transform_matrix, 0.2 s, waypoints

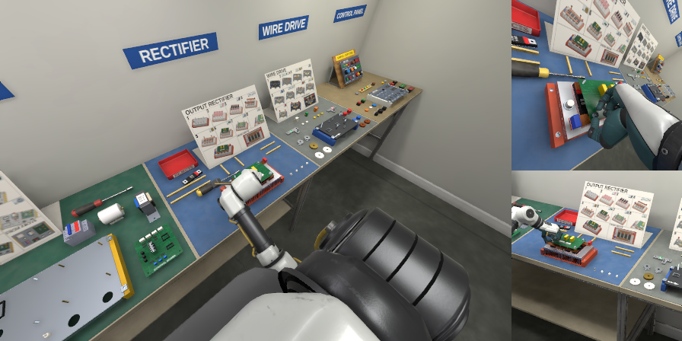R 423 -313 83, 7 -6 -100, 75 -66 9, 7, tips 18 32 106, 18 63 108, 7 44 74, -10 40 66, -21 39 60. Base. Head -39 48. Camera 51 -54 698, 52 -42 -75, -63 -77 0
matrix: 0.661 0.747 0.068 0.423 0.750 -0.659 -0.059 -0.313 0.001 0.090 -0.996 0.083; gripper: 0.007; thumb: 0.018 0.032 0.106; index: 0.018 0.063 0.108; middle: 0.007 0.044 0.074; ring: -0.010 0.040 0.066; little: -0.021 0.039 0.060
base: 0.000 0.000 0.000
head: -0.685 0.838

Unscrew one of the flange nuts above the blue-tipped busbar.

matrix: 0.661 0.747 0.067 0.423 0.750 -0.658 -0.061 -0.312 -0.002 0.090 -0.996 0.083; gripper: 0.005; thumb: 0.018 0.034 0.106; index: 0.018 0.060 0.108; ring: -0.010 0.040 0.065; little: -0.021 0.039 0.059
